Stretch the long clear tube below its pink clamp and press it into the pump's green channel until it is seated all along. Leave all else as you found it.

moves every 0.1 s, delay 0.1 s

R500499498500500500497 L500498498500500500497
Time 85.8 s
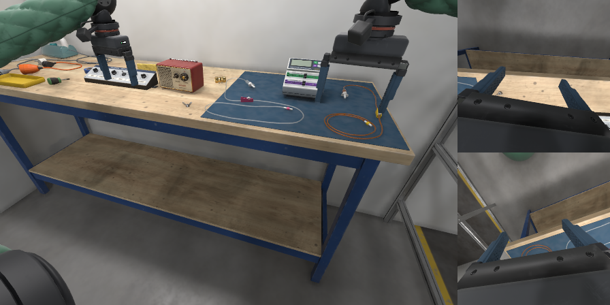C536 R559549364500600500412500547110e655512283 L412558429500600500412500547110e334542338

R501499502500503500500 L506498500500501500500
R501499508500507500487 L515498503500503500487
R502500519500514500500 L531498509500507500500e517475518
R502502530500522500490 L547499514500511500490e527463526
R502503537501528500500 L560501518500514500500
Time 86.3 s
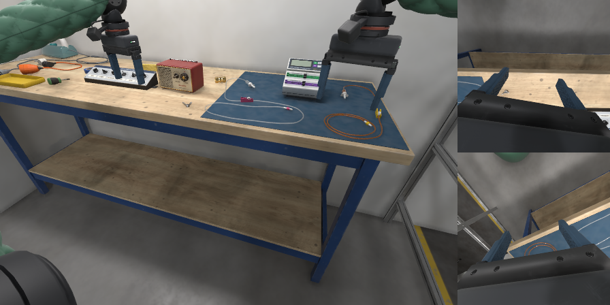C536 R560550370500600499420500559088e653512285 L421558433500600500415500553088e337537341

R503504540501531500490 L565500520501515500490
R503504541501533500500 L567500519501516500500
R502505542501534500490e475497525 L567500520501517499490e552461536
R502505541501534500500e474497524 L565502520500517499500e555467535
R502505541501535500490e473499526 L566502520501517499490e558473535
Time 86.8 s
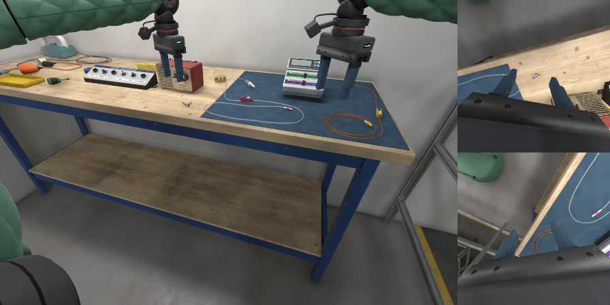C536 R561553391500600499465501594067e643510294 L454560443499600500433500575067e357516357

R502508542501536500500e472503527 L568503520501518499500e561480536
R503509542501536500490e471504527 L566504519501518499490e562485534
R503511542501538500500 L565506519501518500500e565490533
R502512541501539499491 L564506519501519500491e565496531
R501515541501541499500 L566508520501520499500e568501531
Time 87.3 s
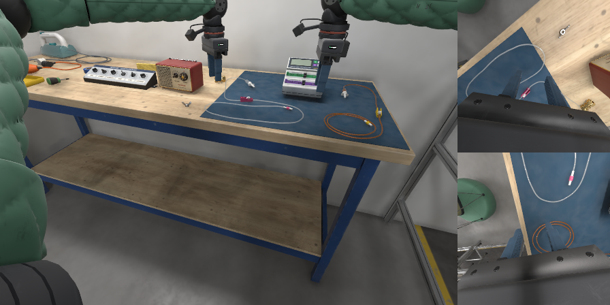C536 R562558414499600499530501595039e630508304 L488563454499600500460500592039e386505372

R502518541501543500493 L565512520501521499493e570505529
R503522539501545500500 L563515519501522499500e569511527
R502526536501546500497 L558518518501523500497e565517524
R501527529501543499500 L546520514501521500500e555520520
R501528521501538499500 L534520510501519499500e542520515
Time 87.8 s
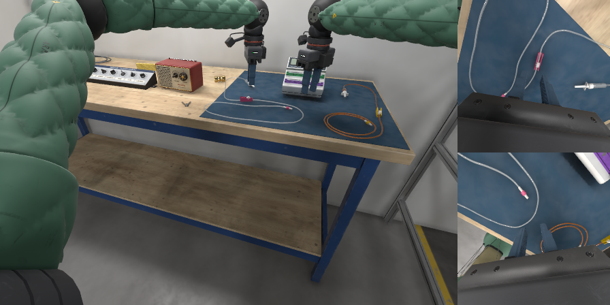C536 R562570435500600499590501544028e615512316 L520572464499600500499500600028e417507384

R500523512501529500500 L521516506501514499500
R500516506501520500500 L512511502501510500500
R501507502501511500500 L504506500500505500500
R500503499
hold
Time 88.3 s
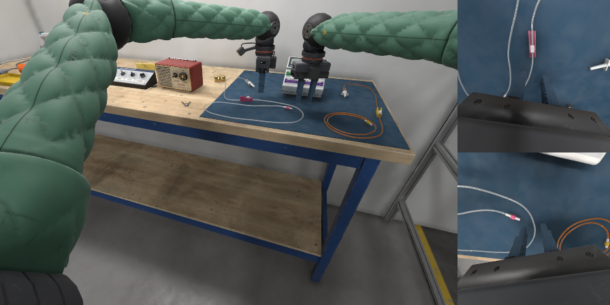C536 R563579440500600500600500506028e609517321 L528580467500600500518500598028e428512388

L501498498501500500500
hold
R501499498
hold
hold
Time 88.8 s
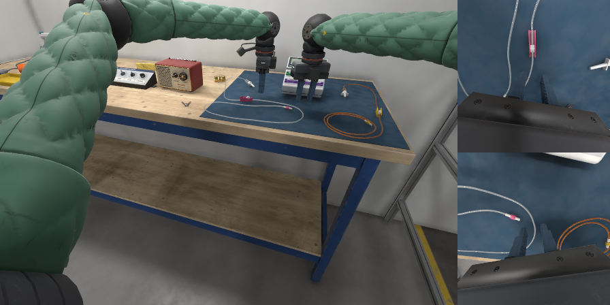C536 R563580440500600500600500506028e609517321 L529580467500600500518500598028e428512388

L500496498
R500498499 L500496497
hold
hold
hold
R500504495500501500500 L500503497
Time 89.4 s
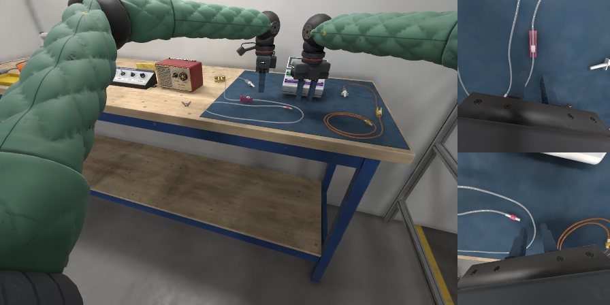C536 R563580440500600500600500506028e609517321 L529579466500600500518500598028e428512388

R500509492500503500500 L500508496
R500515492500504500500 L500515496500499500500
R500518493500504500500 L500518496e508512505
R500518495 L500517497
R500512497 L500511498
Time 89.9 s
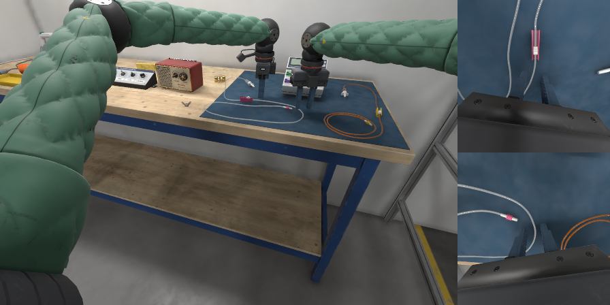C536 R562586438500600500600500502028e612519320 L529586465500600500517500598028e427514389

R500507498 L500507498
R500503498 L500503498
hold
hold
hold
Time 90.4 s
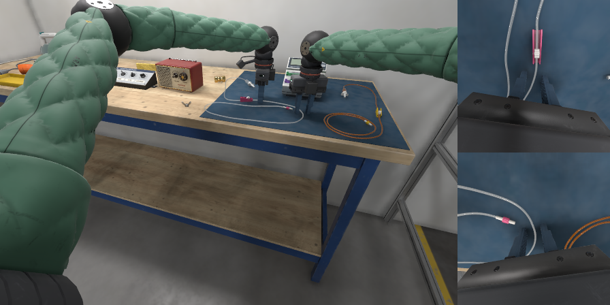C536 R562590437500600500600500501028e613521320 L529590465500600500517500598028e427515390

hold
L500499499
R500501498500500500472 L500499499500500500472
hold
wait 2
R500501499
